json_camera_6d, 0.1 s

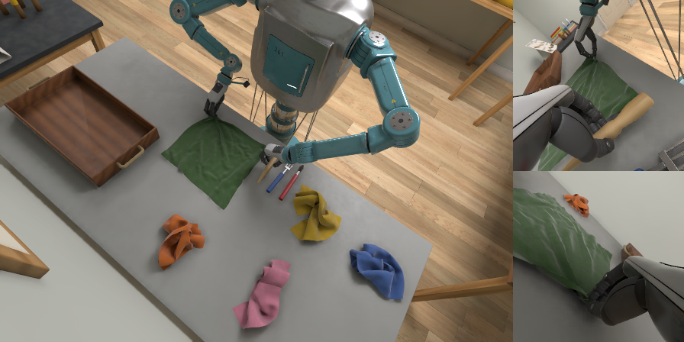R -189 -256 1220, -24 60 76, -56 56 -62, 0, tips 16 43 122, 21 56 124, 5 57 123. L 58 -34 1095, -12 47 87, 84 51 -16, 17, tips 15 -29 124, 21 -61 126, 4 -62 125. Base. Camera 1792, 12 -47 -87
{"right": {"position": [-0.189, -0.256, 1.220], "rotation": [0.796, 0.571, -0.201, -0.555, 0.557, -0.618], "gripper": 0.000, "thumb": [0.016, 0.043, 0.122], "index": [0.021, 0.056, 0.124], "middle": [0.005, 0.057, 0.123]}, "left": {"position": [0.058, -0.034, 1.095], "rotation": [0.525, -0.718, 0.457, 0.843, 0.514, -0.160], "gripper": 0.017, "thumb": [0.015, -0.029, 0.124], "index": [0.021, -0.061, 0.126], "middle": [0.004, -0.062, 0.125]}, "base": [0.000, 0.000, 0.000]}

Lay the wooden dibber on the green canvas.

{"right": {"position": [-0.189, -0.256, 1.220], "rotation": [0.796, 0.571, -0.201, -0.555, 0.557, -0.618], "gripper": 0.000, "thumb": [0.017, 0.047, 0.120], "index": [0.021, 0.051, 0.122], "middle": [0.005, 0.056, 0.123]}, "left": {"position": [0.049, -0.037, 1.092], "rotation": [0.422, -0.773, 0.473, 0.899, 0.426, -0.105], "gripper": 0.002, "thumb": [0.016, -0.042, 0.121], "index": [0.021, -0.053, 0.123], "middle": [0.004, -0.058, 0.124]}, "base": [0.000, 0.000, 0.000]}
